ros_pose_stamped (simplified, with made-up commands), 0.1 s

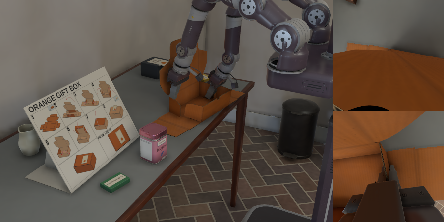R 469 -113 801, 42 -3 -91, -9 -100 -1, 10. L 535 118 871, 27 -4 -96, -12 -99 1, 0. Base. Camera -266 1573 1579, 45 -78 -43, -87 -50 0
right_pose: {position: {x: 0.4687, y: -0.1134, z: 0.8006}, orientation: {x: 0.975, y: -0.043, z: 0.217, w: 0.007}}
right_gripper: {position: 0.0103}
left_pose: {position: {x: 0.5345, y: 0.1177, z: 0.8707}, orientation: {x: 0.989, y: -0.061, z: 0.137, w: 0.012}}
left_gripper: {position: 0.0000}
base: {forward: 0.0000, left: 0.0000, turn_left: 0.000}

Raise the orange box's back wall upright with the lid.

right_pose: {position: {x: 0.4684, y: -0.1133, z: 0.7960}, orientation: {x: 0.975, y: -0.044, z: 0.219, w: 0.005}}
right_gripper: {position: 0.0003}
left_pose: {position: {x: 0.5341, y: 0.1182, z: 0.8708}, orientation: {x: 0.989, y: -0.061, z: 0.137, w: 0.012}}
base: {forward: 0.0001, left: 0.0000, turn_left: 0.000}
